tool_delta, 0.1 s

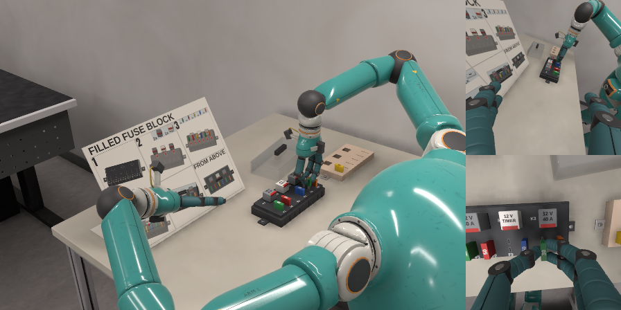R 182 740 1240, -1 100 9, 67 -6 74, 3, tips 0 -10 145, 12 10 146, -12 10 146. L -116 619 964, 51 44 74, 86 -19 -47, 126, tips 0 75 145, 12 -74 147, -12 -74 147. Base. Camera 814, -2 47 88, 100 4 0

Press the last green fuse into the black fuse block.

R500500503500500500497t500520490i500484493m500485493 B500500500
